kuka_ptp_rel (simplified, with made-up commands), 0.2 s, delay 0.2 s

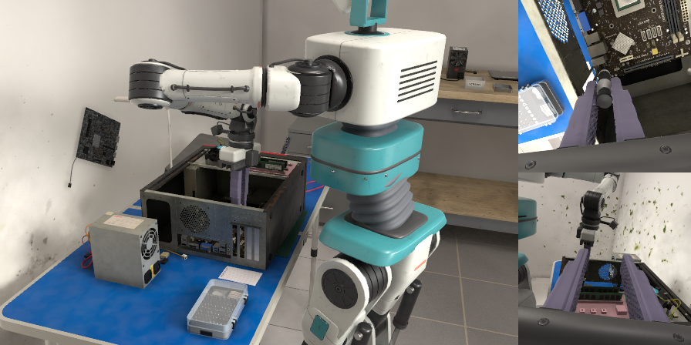R joints 73 57 -94 63 -2 96 -111, 448 -224 353, -23 97 1, 97 23 0, 42. L joints 92 43 -117 131 -103 76 102, 296 187 153, -5 10 -99, 22 -97 -11, 17. Torso joints 392. Base. Camera -555 1032 739, 63 -68 -38, -73 -68 1

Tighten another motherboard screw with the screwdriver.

R: PTP_REL {A1 0.02, A2 0.03, A3 0.00, A4 0.10, A5 -0.02, A6 -0.08, A7 0.02}
L: PTP_REL {A1 1.22, A2 0.12, A3 -1.49, A4 0.40, A5 -0.04, A6 -1.21, A7 -23.22}
L: GRIP(0.2)
